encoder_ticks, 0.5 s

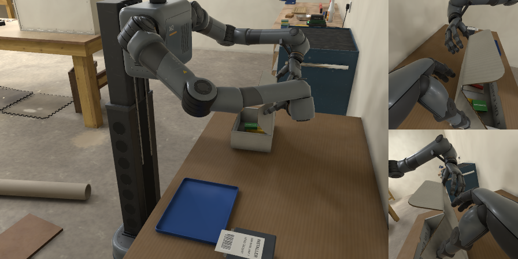R joints 53 31 -54 73 129 -68 -23, 489 68 202, -73 40 -55, 38 91 15, 88, tips 17 -6 124, 28 99 125, 6 99 124, -17 99 121. L joints 18 61 -13 94 110 -88 -21, 468 288 200, -54 -30 -79, -58 81 9, 88, tips 17 5 124, 28 -99 125, 6 -99 125, -17 -99 121. Torso joints 729. Base. Camera 660 -1161 741, -34 82 -47, 93 37 -2
2655,2400,1435,2883,3516,1272,1790,88,17,-6,124,28,99,125,6,99,124,-17,99,121,2251,2738,1902,3123,3295,1041,1804,88,17,5,124,28,-99,125,6,-99,125,-17,-99,121,729,0,0,2048

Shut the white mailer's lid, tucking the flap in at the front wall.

2653,2406,1435,2894,3516,1275,1794,88,17,-6,123,28,98,125,6,100,124,-17,99,121,2250,2739,1903,3125,3295,1042,1804,88,17,6,123,29,-99,125,6,-99,125,-17,-99,121,729,0,0,2048
